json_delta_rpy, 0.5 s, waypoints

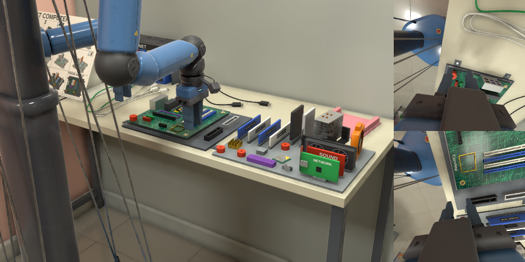R 299 -195 892, 0 1 -100, 100 0 0, 32. L 322 101 913, 0 0 -100, 100 10 0, 32. Base. Camera -798 -1001 1489, 74 53 -42, 58 -82 -3

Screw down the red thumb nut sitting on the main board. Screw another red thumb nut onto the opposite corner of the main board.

{"right": {"position": {"x": -5.0, "y": -95.3, "z": -18.5}, "rotation": {"roll": -0.7, "pitch": 0.1, "yaw": 0.0}}, "left": {"position": {"x": -9.4, "y": -43.5, "z": -30.6}, "rotation": {"roll": -0.4, "pitch": 0.6, "yaw": 34.5}, "grip": 0.35}, "base": {"forward": 0.0, "left": 0.2, "turn_left": 0.0}}
